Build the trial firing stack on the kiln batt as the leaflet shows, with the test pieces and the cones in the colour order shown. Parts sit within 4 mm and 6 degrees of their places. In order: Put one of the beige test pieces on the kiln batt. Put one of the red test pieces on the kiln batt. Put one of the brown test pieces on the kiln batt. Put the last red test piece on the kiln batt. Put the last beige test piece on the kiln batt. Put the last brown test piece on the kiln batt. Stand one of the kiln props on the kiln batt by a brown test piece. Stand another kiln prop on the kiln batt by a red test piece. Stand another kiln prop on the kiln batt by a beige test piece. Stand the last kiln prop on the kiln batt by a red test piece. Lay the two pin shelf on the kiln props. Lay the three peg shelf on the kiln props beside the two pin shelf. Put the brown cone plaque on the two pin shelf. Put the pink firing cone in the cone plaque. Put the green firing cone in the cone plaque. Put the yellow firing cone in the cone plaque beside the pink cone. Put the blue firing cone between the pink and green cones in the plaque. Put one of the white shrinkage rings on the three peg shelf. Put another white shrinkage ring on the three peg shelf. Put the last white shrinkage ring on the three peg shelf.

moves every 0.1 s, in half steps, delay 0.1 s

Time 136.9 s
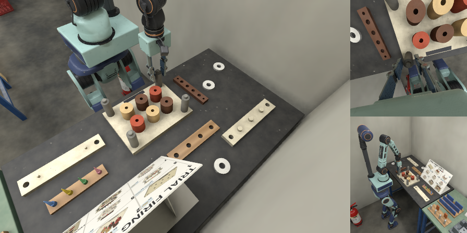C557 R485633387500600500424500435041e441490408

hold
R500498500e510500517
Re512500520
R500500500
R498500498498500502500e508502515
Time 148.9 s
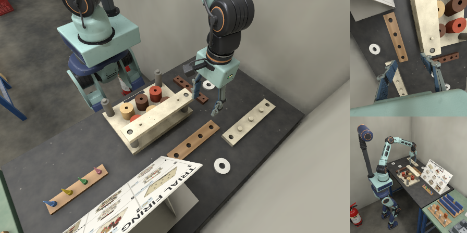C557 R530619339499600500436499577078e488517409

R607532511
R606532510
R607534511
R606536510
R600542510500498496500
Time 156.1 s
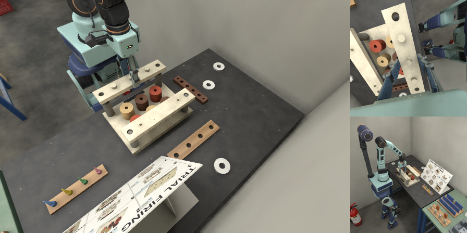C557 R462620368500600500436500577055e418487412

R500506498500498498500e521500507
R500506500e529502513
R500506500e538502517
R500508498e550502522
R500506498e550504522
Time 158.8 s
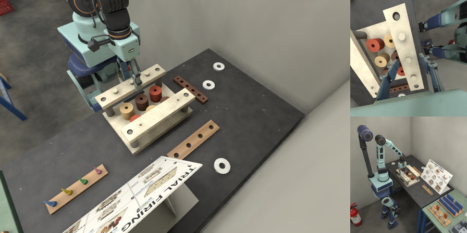C557 R463622369501600501434499575067e425487414

R562468519500466502500
R558488519500462502500
R556498517500460500500
R556500517500460500500
R555504515500460500500
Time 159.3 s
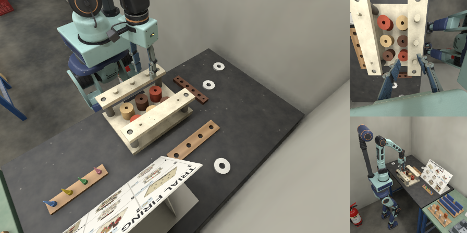C557 R477615372500600500415500552056e427487415

R555506515500460498500
R555508515500462498500
R554508517500462500500
R554508517500460500500e552514520
R554510517500460500500
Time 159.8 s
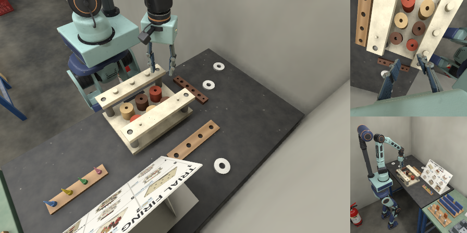C557 R492616376500600500402500518056e445490424

R552512516500462498500
R551514514500462498500
R551516514500462498500
R551522514500460500500
R547528514500462500500
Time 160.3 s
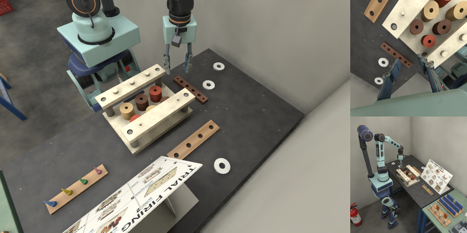C557 R506620381500600500402500481056e457494427

R545532513500462498500
R541536511500462498500
R535542510500462500500
R529554507500462500500
R523562507500462498500e545530491
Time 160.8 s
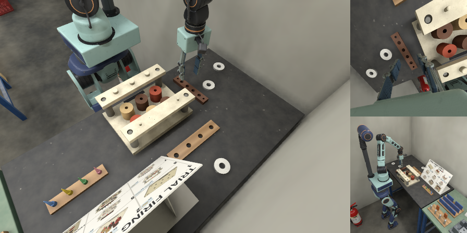C557 R517629384499600500415499448056e469500426

R516560504500474498500
R508550503500486498500
R502528502
R498510500
hold
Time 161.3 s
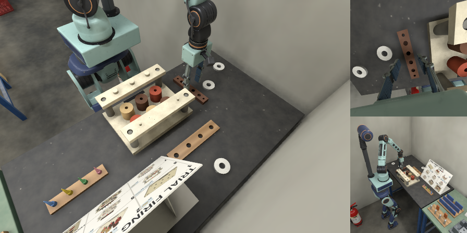C557 R521642385500600500427500431056e478507424

hold
R498512500
R494524499
R494532499
R496532500
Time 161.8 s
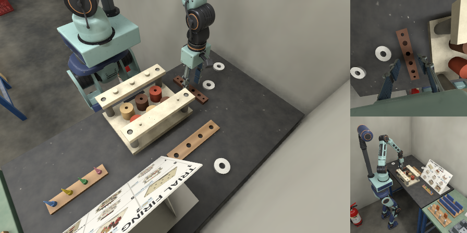C557 R520645385500600500427500431056e480508423

R498524500
R500516498
R500508500
hold
hold
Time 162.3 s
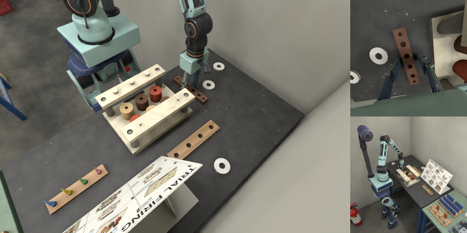C557 R520651385500600500427500431056e483511421

R500500500500500500460
R500500500500500500460
R500500500500500500460
R500500500500500500460
R500500500500500500466
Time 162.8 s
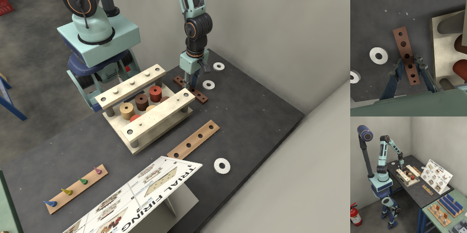C557 R520651385500600500427500431034e483510421

hold
hold
hold
R500482500
R500458500500496500500
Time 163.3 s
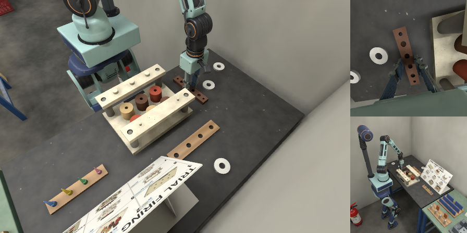C557 R520650385500600500427500431033e483510421

R500432500500484500500
R500418500500474500500
R500420498500468500500
R500432498500466502500
R499436494500464502500
